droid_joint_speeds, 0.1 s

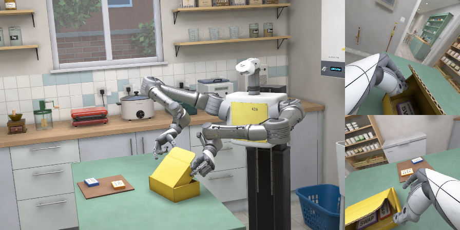R joints 102 76 -97 129 -130 68 -18, 593 -221 140, 52 48 -70, 55 -82 -15, 50, tips 11 6 134, 16 96 135, 7 47 80, -11 44 72. L joints 84 32 -77 106 -158 101 -10, 686 -5 106, 77 -39 -51, -46 -89 -1, 0, tips 17 -43 134, 19 -55 135, 7 -49 68, -11 -47 60. Torso joints 670. Base. Camera 2143 1005 713, -78 -59 -19, -59 80 -6

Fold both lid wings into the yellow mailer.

[-0.09, -0.16, -0.19, -1.42, 1.70, -0.91, -2.03, 0.51, 0.000, 0.000, 0.000, 0.000, 0.000, 0.000, 0.000, 0.000, 0.000, 0.000, 0.000, 0.000, 0.04, -0.01, -0.11, -0.04, 0.03, -0.06, 0.09, 1.00, 0.000, 0.000, 0.000, 0.000, 0.000, 0.000, 0.000, 0.000, 0.000, 0.000, 0.000, 0.000, 0.019, 0.000, 0.000, 0.00]
